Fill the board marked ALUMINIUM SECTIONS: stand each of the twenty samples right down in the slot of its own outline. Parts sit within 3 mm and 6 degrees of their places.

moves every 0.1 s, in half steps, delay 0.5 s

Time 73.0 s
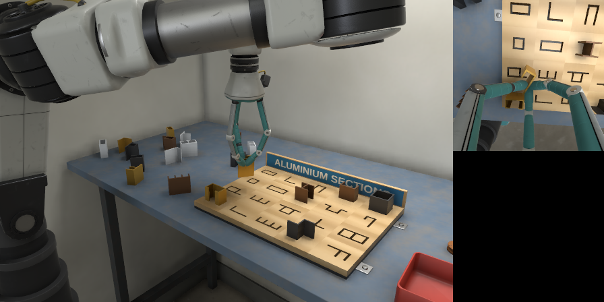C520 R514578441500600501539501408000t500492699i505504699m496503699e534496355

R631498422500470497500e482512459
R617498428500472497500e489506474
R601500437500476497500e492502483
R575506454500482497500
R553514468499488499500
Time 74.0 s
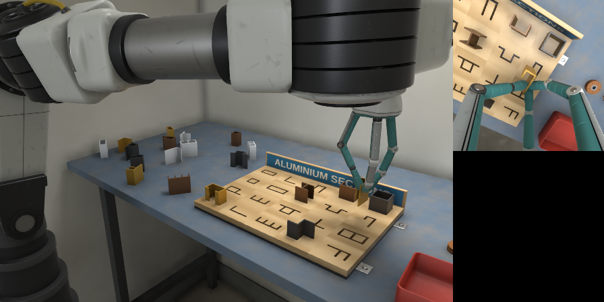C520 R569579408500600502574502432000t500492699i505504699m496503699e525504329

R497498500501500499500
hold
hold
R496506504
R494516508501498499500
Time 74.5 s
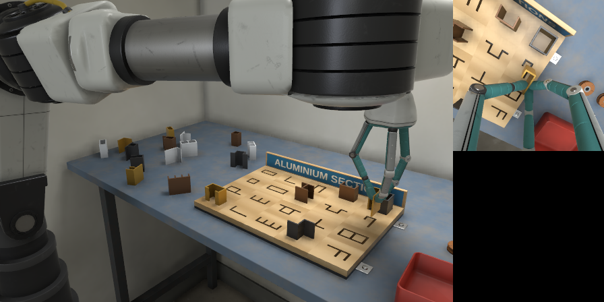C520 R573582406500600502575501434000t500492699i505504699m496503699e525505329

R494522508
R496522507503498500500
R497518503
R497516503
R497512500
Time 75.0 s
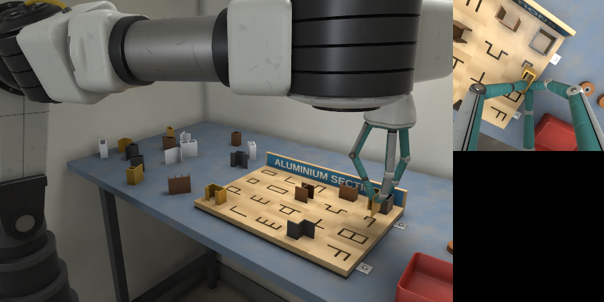C520 R573583406501600502576501434000t500492699i505504699m496503699e525505329

R496510499
R497508500
R497510500
R497510500
R497510500
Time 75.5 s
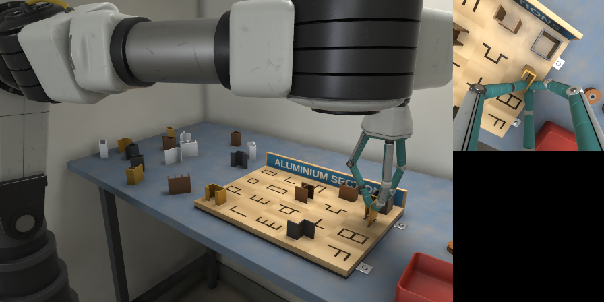C520 R573588407501600503576502435000t500492699i505504699m496503699e525506329

R497506500
hold
R497500500
hold
hold
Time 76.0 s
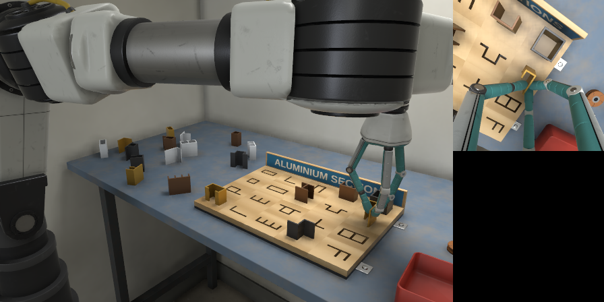C520 R573591407501600503576502435000t500492699i505504699m496503699e525506329

Rt500507498i493495497m508495497
R497500500t500502499i498498499m503498499
Rt500499500i501500500m499500500
Rt500499500i501501500m499501500
Rt500498500i501501500m498501500
R496496501t500498500i502501500m498501500
R496486501t500496500i503502500m496502500
R493474501t500498500i504502500m496502500
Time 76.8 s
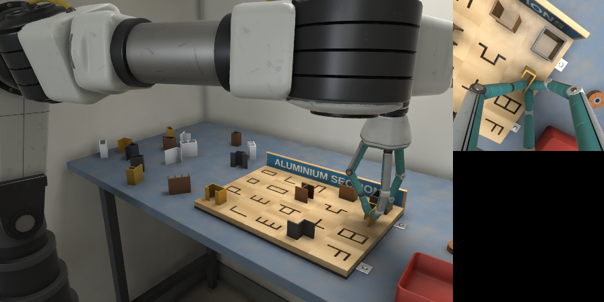C520 R573592407501600504576502435002t500491700i505504699m495504699e525507329

R479460507500504500500i503501500m497501500
R462456515500506500500i502500500
R433464529499512499500m499500500
R408478540499516499500
R382490551499520501500
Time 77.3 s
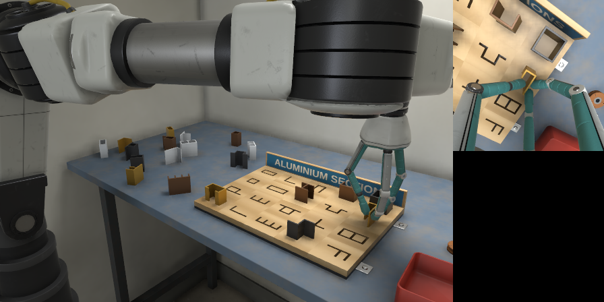C520 R573591407501600504576502435010t500487700i509506700m491506699e525507329

R364496558499522501500e510490516
R352498564499524501500e515482530
R348498565499526501500
R347496566499526501500
R347496566500526503500
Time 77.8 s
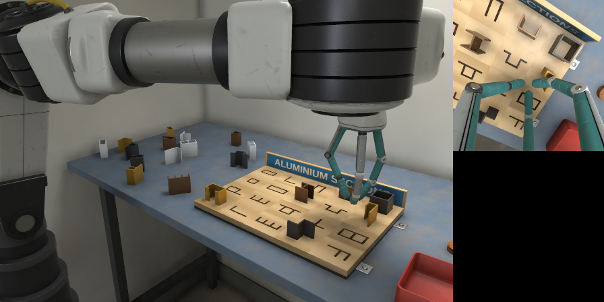C520 R561585413502600503571501430014t500487700i511507700m489507700e525506328

R347498566500526503500
R348498565500526503500e529474601
R348498565500526503500e526470618
R349496566500526503500e521470630
R349498564500526503500e513474644
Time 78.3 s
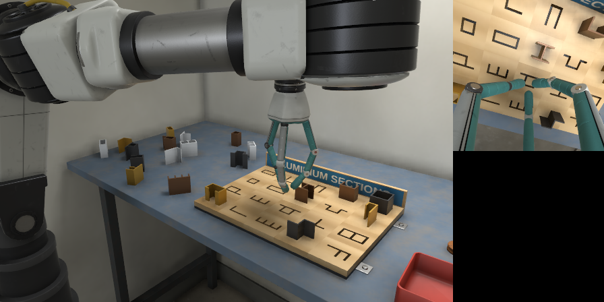C520 R530585427502600501557500418014t500487700i511507700m489507700e529502336

R355498561500526503500
R372498553500522503500
R394498543500518503500
R425498532500514503500
R450498521
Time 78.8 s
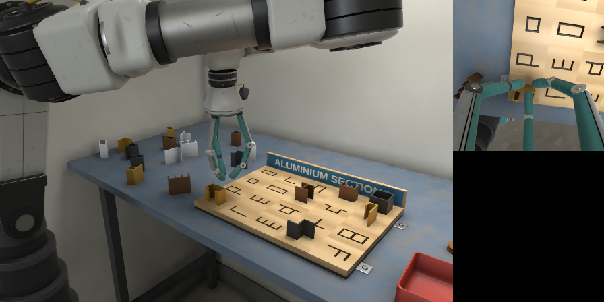C520 R497585441501600501540500409014t500487700i511507700m489507700e535496361

R474498511
R489498503500502500500
hold
hold
R497498500
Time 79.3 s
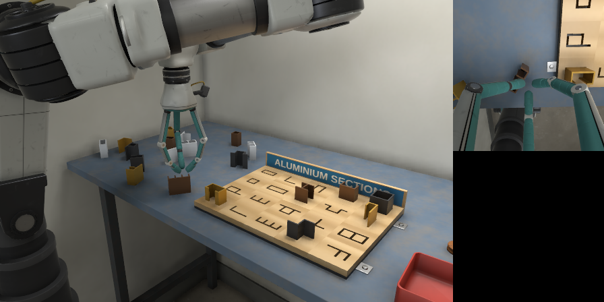C520 R473585452500600500527500404014t500487700i511507700m489507700e535492390

hold
R497502500
R497508500
R497518500
R497528500
R497534500e504514499
R497534500
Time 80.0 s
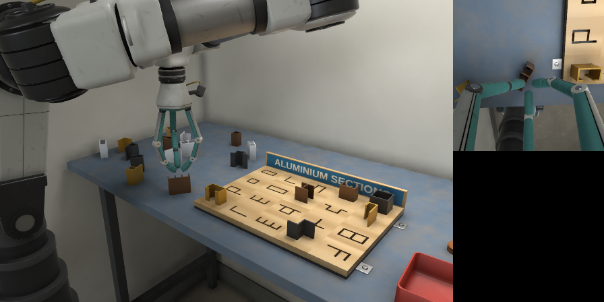C520 R471585453500600500525500403014t500487700i511507700m489507700e534492394

R497526500
R497518500
hold
R497502500
hold
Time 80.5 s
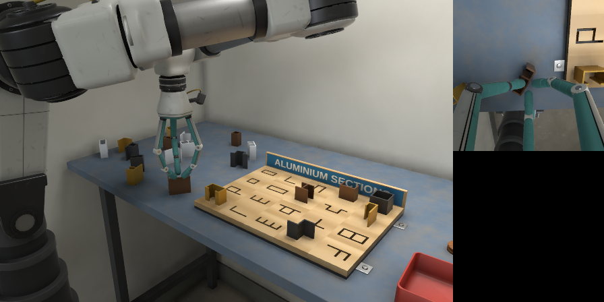C520 R472590453500600500525500403014t500487700i511507700m489507700e534494395

hold
hold
Rt500503500i498498500m502498500
Rt500505500i496497500m504497500
Rt500505500i496497500m504497500
Rt500505500i495497500m505498500
